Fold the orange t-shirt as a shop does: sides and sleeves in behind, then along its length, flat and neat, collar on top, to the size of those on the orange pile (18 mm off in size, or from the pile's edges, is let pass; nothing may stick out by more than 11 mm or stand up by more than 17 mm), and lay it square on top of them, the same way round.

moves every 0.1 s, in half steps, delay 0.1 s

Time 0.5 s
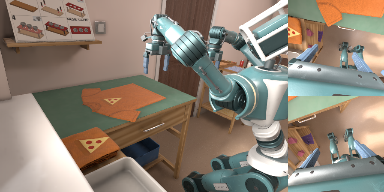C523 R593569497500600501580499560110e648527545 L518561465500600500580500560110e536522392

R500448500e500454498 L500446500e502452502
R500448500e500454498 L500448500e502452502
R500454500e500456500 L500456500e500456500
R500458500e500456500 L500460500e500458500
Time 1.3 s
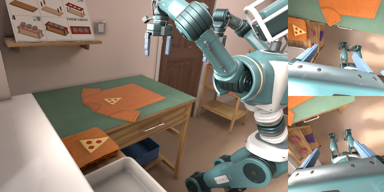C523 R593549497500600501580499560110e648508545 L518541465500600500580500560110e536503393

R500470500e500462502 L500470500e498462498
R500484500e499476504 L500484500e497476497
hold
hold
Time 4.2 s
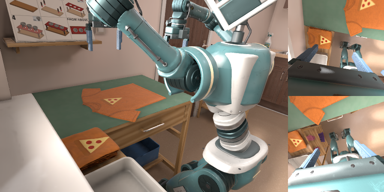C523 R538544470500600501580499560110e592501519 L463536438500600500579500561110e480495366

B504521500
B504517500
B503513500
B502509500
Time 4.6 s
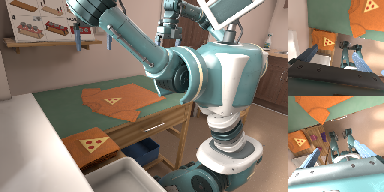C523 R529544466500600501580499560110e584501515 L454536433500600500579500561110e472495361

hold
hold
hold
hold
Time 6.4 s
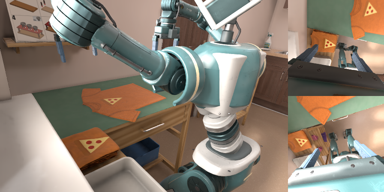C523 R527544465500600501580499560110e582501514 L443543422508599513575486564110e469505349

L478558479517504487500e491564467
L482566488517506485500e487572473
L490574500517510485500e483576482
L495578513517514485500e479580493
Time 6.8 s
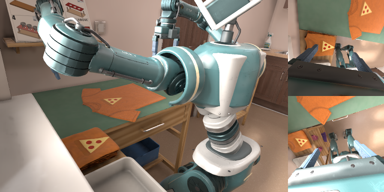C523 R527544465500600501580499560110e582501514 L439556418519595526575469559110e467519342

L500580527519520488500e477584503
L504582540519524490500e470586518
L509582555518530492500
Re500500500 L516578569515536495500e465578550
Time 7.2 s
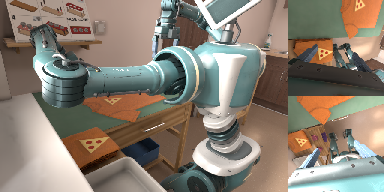C523 R527544465500600501580499560110e582501514 L439573425532588534579455541110e462537343

L524572579512540501500e464568564
L528562590513544507500e466556574
L529558594510548510500e467546585
L528548596507552516500e469532598
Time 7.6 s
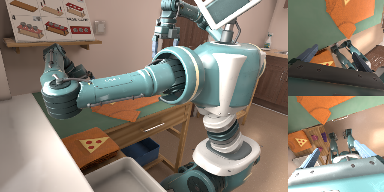C523 R527543465500600501580499560110e582501514 L444588442541585531588454511110e454551356

L527538594504554521500e471512604
L524528589503552525500e479498600
L519518582502550529500e485490599
L517510575500548531500e491478590
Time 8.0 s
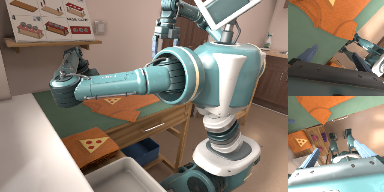C523 R527544465500600501580499560110e582501514 L450595462537591518591468474110e448555378

L514502568498546530500e496470587
L509496561496542530500e500464576
L505492552496536530500e504466566
L501488543496532528500e507468555
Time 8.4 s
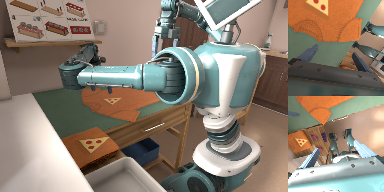C523 R527544465500600501580499560110e582501514 L452596476520598506582486445110e447549396

L498488536497526524500e507468544
L496490528495522522500e508472539
L495488522496516518500e507480526
L497490514497510512500e506486522
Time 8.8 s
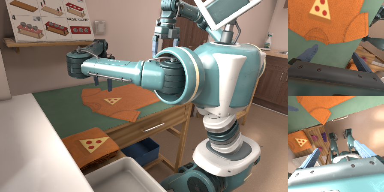C523 R527543465500600501580499560110e582501514 L452593483504600501572498430110e449543407

L499496506e503490507
L500500502500502502500e501494504
hold
hold
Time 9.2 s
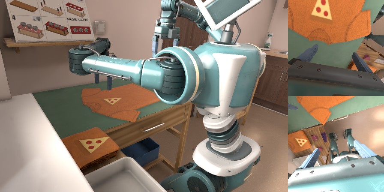C523 R527544465500600501580499560110e582501514 L452593484500600500570500428110e450541410

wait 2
R500502498498500500500 L500500500
R500502492492502498500
R501504486486504499500e505502505
R501504478480506498500e509502508
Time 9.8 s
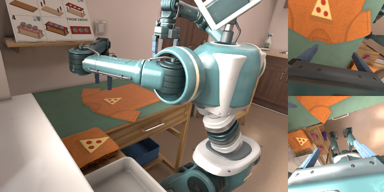C523 R527544464501600497580501560110e581502514 L452593484500600500570500428110e450541410

R502502472474506496500e508506510
R499500465466510497500e510510512
R499496459460514496500e513512515
R496490454454516496500e515514517
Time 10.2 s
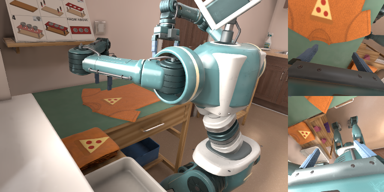C523 R527544457502597476584511553110e583503516 L452593484500600500570500428110e450540410

R490482451446520495500e516518520
R484472452442526494500e518520520
R476460458437532490500e520520521
R466446466433538490500e524522523
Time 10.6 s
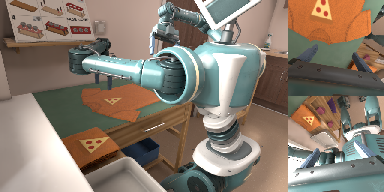C523 R525540447499580440592524531110e586506520 L452593484500600500570500428110e450541410

R453436480431544489500e526524524
R439430499427550486500e526528524
R425426525424556482500e528532524
R415428553423562479500e532530523
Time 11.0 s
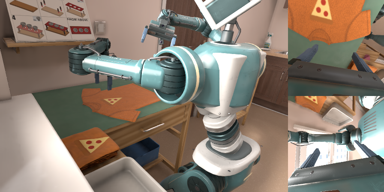C523 R514526444478542412597520485110e592511524 L452593484500600500570500428110e450540410

R406440586423568475500e534530522
R401458618423574469500e534532522
R405484649424576463500e537532520
R415518676425578457500e539532519
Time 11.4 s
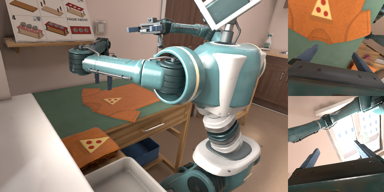C523 R494515464438501422576479439110e598517529 L452593484500600500570500428110e450540410

R429554696427582452500e539538519
R452590706428582446500e537536516
R477618704430580444500e534530511
R497630694438578444500e525530509
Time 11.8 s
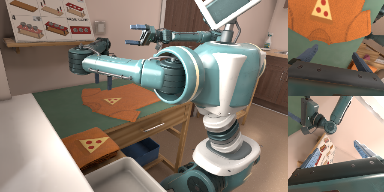C523 R481529506404502471518425436110e606524533 L452593484500600500570500428110e450540410

R513626679448576446500e513528507
R525616659456570448500e503524505
R535600642463564453500e493522503
R543586622466560456500e487518501
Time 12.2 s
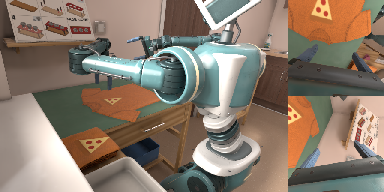C523 R484554542408537516460412474110e609530534 L452593484500600500570500428110e450541410

R554580602468556458500e485516501
R562578581468550458500e484516501
R569574560468546458500e482516500
R573570542466542460500e482518500
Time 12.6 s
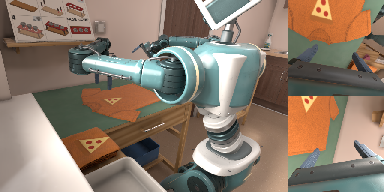C523 R496572562435568534433428515110e607533534 L452593484500600500570500428110e450540410

R574562526465536462500e488514499
R573556514467532462500e486516499
R569546501469528465500e486514499
R565540493470524469500e488512499
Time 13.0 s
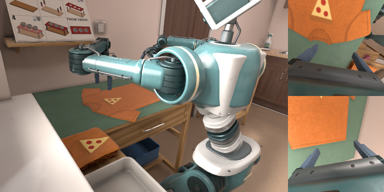C523 R512584567465590528424456548110e604537534 L452593484500600500570500428110e450540410

R557532490473522472500e492512498
R552526485475518474500e488510499
R545518483476514477500e490506498
R538512484479510481500e490508500
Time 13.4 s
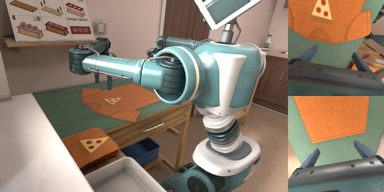C523 R524591564488598513427482566110e602540534 L452593484500600500570500428110e450540410

R530508486483508484500e492506498
R525508489486508487500e494504499
R518504492491506492500e500502500
R511502494495502495500e500502500
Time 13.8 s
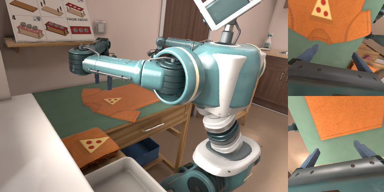C523 R530592562499600501430498572110e600541534 L452592484500600500570500428110e450541410

Re500506500
hold
hold
hold
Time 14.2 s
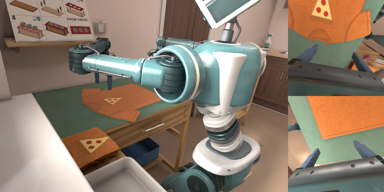C523 R531593561500600500430500572110e600541534 L452593484500600500570500428110e450540410

R500508500500500500460 L500508500500500500460
R500518498500500500460 L500518500500500500460
R500532498500500500460 L502532498500500500460
R500540498500500500460 L502540498500500500460
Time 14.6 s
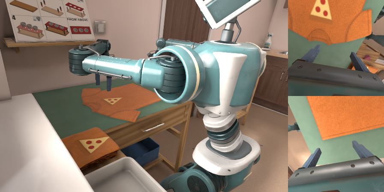C523 R531595561500600500430500572097e600542534 L452595484500600500570500428092e450541410

R498550498500500500460 L500552498500500500462
R498560498500502500467 L500560500
R498564498 L502566498
R501564496 L502566498
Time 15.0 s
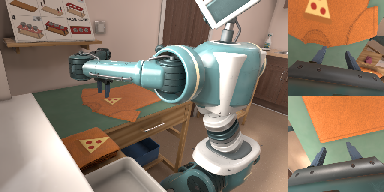C523 R531607560500600500431500572061e600548534 L452607484500600500570500428056e450546410

R501562496e498524498 L500564498
R498562498e495522497 L500562498
R498554498e495518497 L502556498
R501544496e497518497 L502546500
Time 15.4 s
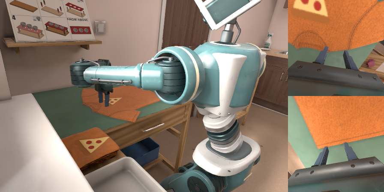C523 R531620560500600500431500572050e600553533 L452620483500600500570500428050e450552410

R500532498 L500534500
R500524500 L502524500
R500514500 L500512498
L500504500
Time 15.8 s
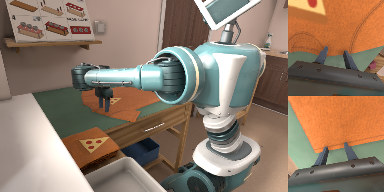C523 R531626559500600500431500572050e599556533 L453627483500600500569500428050e451556410

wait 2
R500500500 L500500500
R500502500 L500502500
R500506500 L500506500
R500508500 L500508500
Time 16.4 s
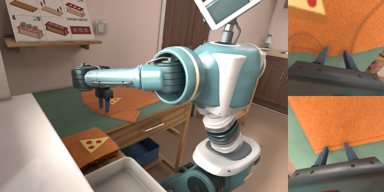C523 R531627559500600500431500572050e599557533 L453627483500600500570500428050e451556410

R500508500 L500508500500500498500
R500506500 L500506500
R500506500 L500506500
R500508500 L500508500
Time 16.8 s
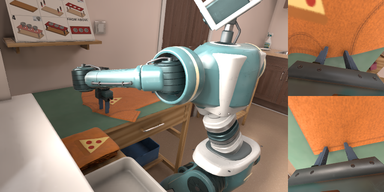C523 R531628559500600500431500572050e599558532 L453629483501600500570500428050e451557410

R500508500 L500508500
R500508500 L500506500
R500508500 L500506500
R500508498 L500508500
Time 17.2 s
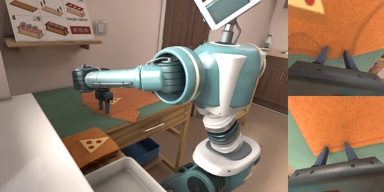C523 R531630559500600500431500572050e598558532 L453630483501600500570500428050e451558411

hold
L500506500500500500500
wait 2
R500508500498500500490 L500506500500500500490
R500508500498500500490 L500508500500500500490
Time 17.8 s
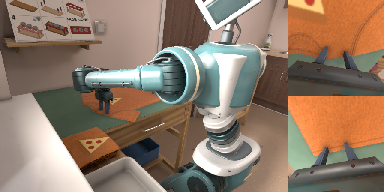C523 R531630559500600500431500572050e598559532 L453631483500600500570500428050e451558411

R500508498500500500490 L500508500500500500490
R500508498500500500490 L500506498
L500506498498500500497
hold
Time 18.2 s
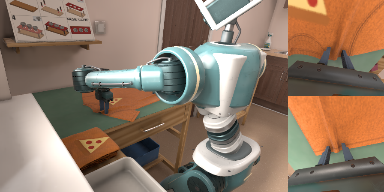C523 R531630559500600500431500572032e599559532 L453631483500600501569501428035e451558410

L498508500500500500497
L498508500500500500500
hold
hold
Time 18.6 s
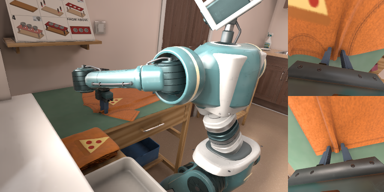C523 R531630559500600500431500572032e598559532 L453631483500600501569501428030e451558411

hold
hold
L500508498498500500503
R500510500498500500490 L500508498498500500490
R500508500498500500490 L498508500500500500490
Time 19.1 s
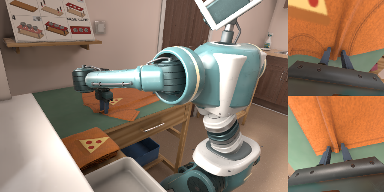C523 R531630559500600500431500572031e598559532 L453631483500600500569500428032e451558411

R502508498500500500490 L498508500500500500490
L500508498498500500493
hold
R500510500498500498497
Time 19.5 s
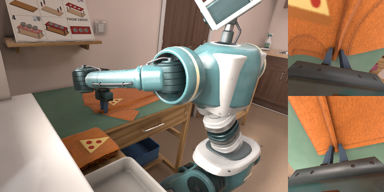C523 R531630559499600500431499572017e599559532 L453631483500600500569500428023e451558411

L500506498500500500504
R500508500 L500508498
L500508498500500500508
hold
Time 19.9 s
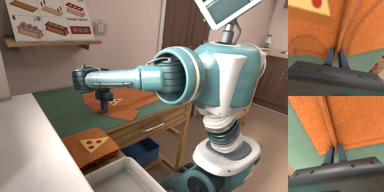C523 R531630559500600500431500572014e598559532 L453631483500600501569501428017e451558410

L498508500498500500490
hold
L500508500498500500508
L500508498
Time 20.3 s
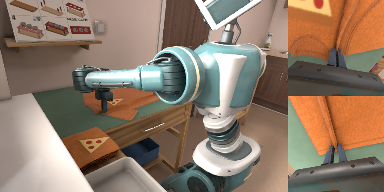C523 R531630559500600500431500572014e598559532 L453631483500600501569500428006e451558411

hold
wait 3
R502508500500500500493 L500508498500498500492
R502508500500500500493 L500508498500498500492
R502508500500500500495 L500508498498500500494
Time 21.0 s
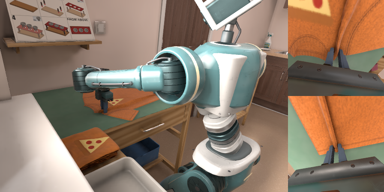C523 R531630559500600500431500572010e598559532 L453631483500600501570501428012e451558411

hold
hold
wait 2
R500510500
R500508500498500500490
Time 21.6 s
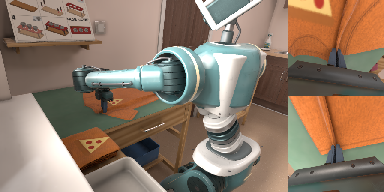C523 R531630559500600500431500572004e599559532 L453631483500600500570500428005e451558411

hold
hold
hold
hold
R502510500
hold
R500508500
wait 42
R500504502502500500500 L498504500500500500500
R497496503 L496498501502500502500
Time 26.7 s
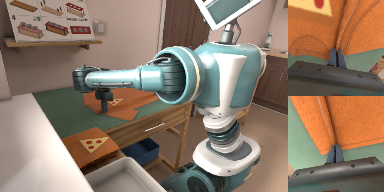C523 R531630559500600500431500572004e598559532 L453631483500600500570500428005e451558411

R497486505503500503500 L493488505503500503500
R494476507505500505500 L492476507503500503500
R492466510507500506500 L490466508505500505500
R490460510507500506500 L490462508507500508500
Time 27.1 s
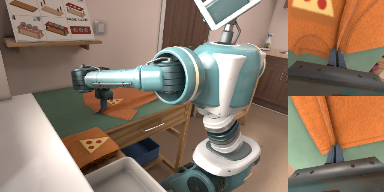C523 R530627560498600502431497572003e600558533 L452628484498600502569503428005e451557410

R490458510507500506500 L490460510507500508500
R492460510507500506500 L490458510505500505500
R492464510505500505500 L492464509505500505500
R492472509505500505500 L492470507505500505500
